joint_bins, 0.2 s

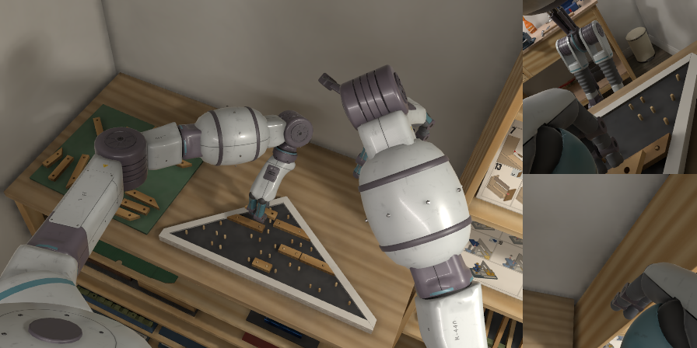R joints 109 16 -60 88 60 -107 60, 716 60 569, 0 0 -100, 100 0 0, 119, tips 21 -14 152, 30 130 154, 6 130 155. L joints 83 43 -81 65 107 -109 -130, 679 364 82, -1 1 -100, 90 44 -1, 19, tips 21 -37 153, 34 -76 155, 9 -76 155. Torso joints 554. Base. Camera 54 -342 1391, 41 48 -78, 78 -62 3

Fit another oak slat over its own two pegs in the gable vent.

128 128 128 128 128 128 128 255 128 128 128 128 128 128 128 128 128 127 129 128 127 127 128 123 9 128 128 128 128 128 128 128 128 128 128 128 128 128
